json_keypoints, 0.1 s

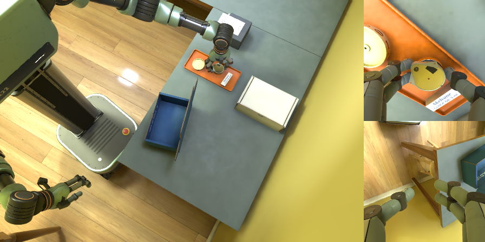R 409 -170 193, 12 42 -90, -6 91 42, 30, tips 0 -24 145, 12 23 147, -12 23 147. L 444 580 24, 5 -5 -100, 69 72 0, 45, tips 0 38 146, 12 -24 147, -12 -24 147. Base. Camera 708 29 1198, -18 21 -96, 76 65 -1
{"right": {"points": [394.3, -220.2, 301.0, 410.7, -192.3, 182.7, 407.8, -146.9, 203.6], "thumb": [0.0, -24.0, 145.3], "index": [11.5, 22.9, 146.7], "middle": [-11.5, 23.4, 146.7]}, "left": {"points": [437.6, 585.9, 143.9, 466.1, 603.6, 24.2, 421.2, 556.5, 24.2], "thumb": [0.0, 38.2, 145.7], "index": [11.5, -24.0, 147.2], "middle": [-11.5, -23.9, 147.2]}, "base": [0.0, 0.0, 0.000]}

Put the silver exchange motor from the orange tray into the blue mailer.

{"right": {"points": [394.2, -220.3, 301.0, 410.6, -192.1, 182.9, 407.8, -147.1, 203.6], "thumb": [0.0, -24.2, 145.0], "index": [11.5, 22.8, 146.8]}, "left": {"points": [437.8, 585.9, 143.9, 460.8, 597.9, 24.1, 426.8, 562.2, 24.2], "thumb": [0.0, 31.4, 144.7], "index": [11.5, -20.5, 146.2], "middle": [-11.5, -20.4, 146.2]}, "base": [0.1, -0.1, -0.001]}
